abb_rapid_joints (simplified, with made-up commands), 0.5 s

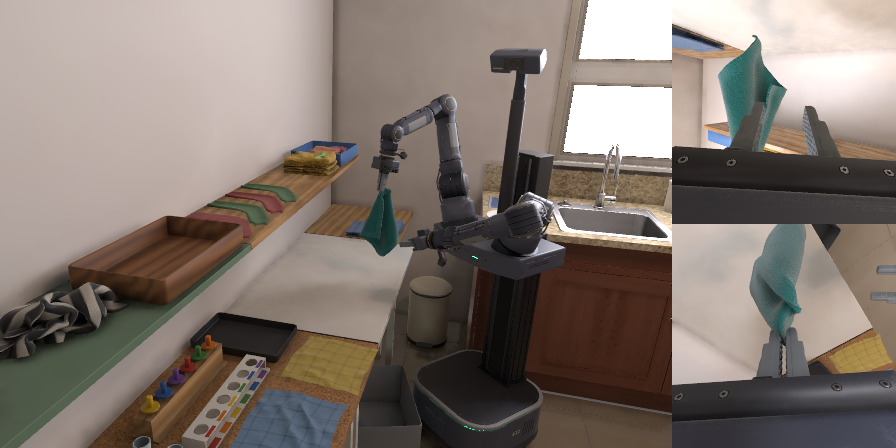R joints -34 -5 -34 112 -24 62 -1, 380 -287 1152, 21 3 -98, -14 99 0, 4. L joints 27 69 45 123 -42 -12 -49, 381 -100 978, 17 -92 -36, 98 19 0, 40. Torso joints 593. Base. Camera 1532 1278 1670, -49 -81 -33, -86 51 1
T_ROB_R: MoveAbsJ [-34.5,-5.4,-33.8,111.7,-23.8,62.2,-0.6], v10, fine, tool0;
T_ROB_R: g_MoveTo 3.9;
T_ROB_L: MoveAbsJ [27.0,68.8,44.6,123.3,-41.8,-12.2,-49.1], v10, fine, tool0;
T_ROB_L: g_MoveTo 39.7;
Set_torso [593.2];
Set_base [0.0,0.0,0.0];

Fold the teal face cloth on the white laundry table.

T_ROB_R: MoveAbsJ [-34.5,-5.4,-33.8,111.7,-23.8,62.3,-0.5], v10, fine, tool0;
T_ROB_R: g_MoveTo 0.0;
T_ROB_L: MoveAbsJ [2.8,68.5,32.8,130.1,-17.7,-46.1,-54.2], v200, fine, tool0;
T_ROB_L: g_MoveTo 33.7;
Set_base [0.0,-0.1,0.0];
